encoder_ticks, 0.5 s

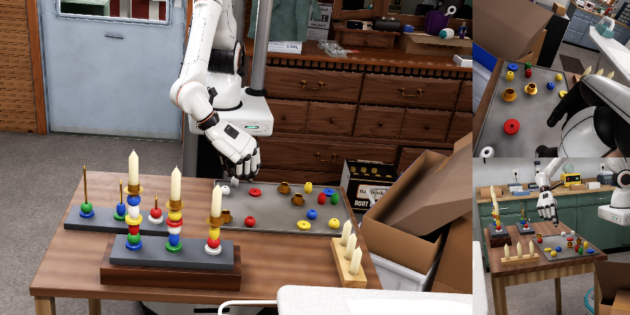R joints 16 26 110 30 69 -123, 536 21 107, -21 13 -97, 49 87 1, 21, tips 21 37 176, 22 96 178, 9 62 105, -14 57 94, -30 56 84. Torso joints 536. Camera 1935 -219 874, -88 14 -45, 12 99 8
2231,2346,3305,2386,2830,648,21,21,37,176,22,96,178,9,62,105,-14,57,94,-30,56,84,536

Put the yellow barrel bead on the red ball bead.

2079,2304,3419,2535,2702,676,21,21,37,177,21,95,178,9,62,105,-14,58,93,-30,56,84,536
